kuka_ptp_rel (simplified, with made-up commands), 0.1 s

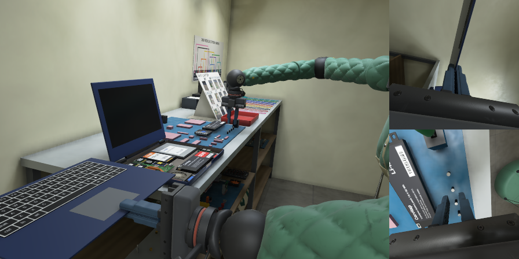R joints 94 63 -101 108 -91 82 -45, 734 -385 56, 0 0 -100, -100 0 0, 20. L joints 61 97 -93 122 -57 -39 50, 654 613 89, 100 0 0, 0 0 100, 3. Torso joints 598. Base. Camera 392 999 343, 35 -91 -23, -93 -37 6

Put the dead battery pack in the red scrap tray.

R: PTP_REL {A1 0.48, A2 -1.77, A3 -0.38, A4 0.68, A5 0.24, A6 -0.11, A7 2.40}
R: GRIP(29.5)
L: PTP_REL {A1 0.01, A2 0.00, A3 0.03, A4 0.00, A5 0.05, A6 0.04, A7 -0.03}
L: GRIP(0.0)
